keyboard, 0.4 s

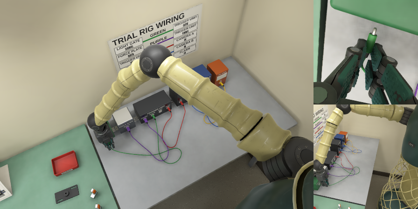R -349 1207 548, 5 100 -8, 89 -1 46, 11. Base. Camera 1264, -6 83 55, 100 7 0

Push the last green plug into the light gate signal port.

> a5 f4 w9 x11
